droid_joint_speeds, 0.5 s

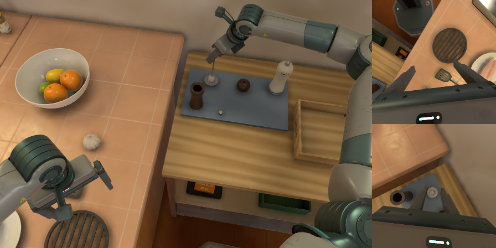R joints 105 57 -107 90 -92 62 24, 738 -418 170, 41 8 -91, 18 -98 0, 44. L joints 105 45 -84 122 -72 98 -101, 482 200 257, 0 0 -100, 0 100 0, 128. Torso joints 679. Base. Camera 183 100 988, 40 -28 -87, -56 -83 1

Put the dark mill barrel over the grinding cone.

[0.09, -0.11, -0.02, 0.45, -0.19, 0.13, 0.73, 0.41, 0.00, 0.00, 0.00, 0.00, 0.00, 0.00, 0.00, 0.00, 0.001, 0.000, 0.000, 0.000]
